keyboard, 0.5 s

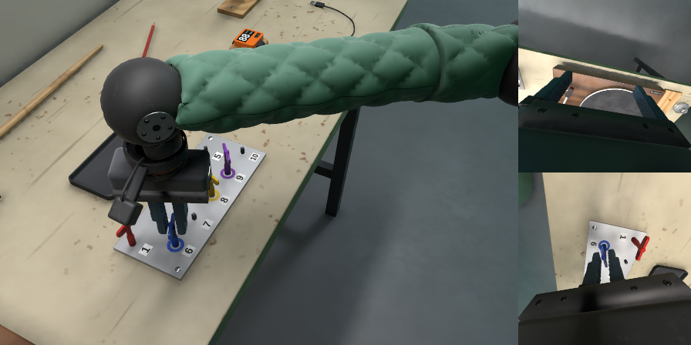R -111 527 384, 0 100 0, -100 0 3, 14. L -141 365 -13, 0 100 0, -44 0 -90, 110. Camera 576, 1 74 67, 100 -1 0

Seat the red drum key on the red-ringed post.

R> r16 z5
